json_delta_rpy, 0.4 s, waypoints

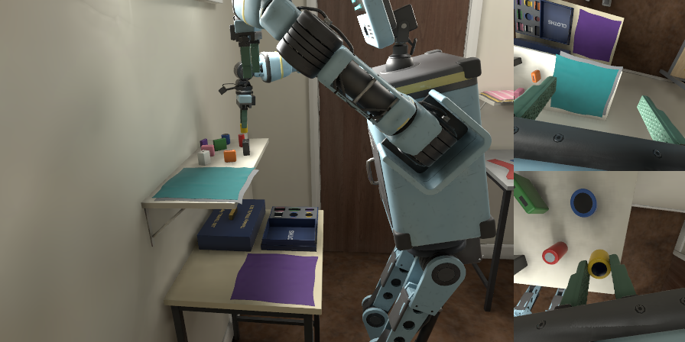R 559 -356 403, 9 4 -100, 33 -94 -1, 28. L 417 115 656, 0 0 -100, 0 100 0, 110. Base. Camera 230 1091 751, 18 -92 -35, -98 -17 -8

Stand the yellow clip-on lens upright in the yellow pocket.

{"right": {"position": {"x": -60.5, "y": 14.2, "z": 35.1}, "rotation": {"roll": 0.0, "pitch": 0.4, "yaw": -5.6}, "grip": 0.23}, "left": {"position": {"x": -0.4, "y": 0.1, "z": 0.2}}}
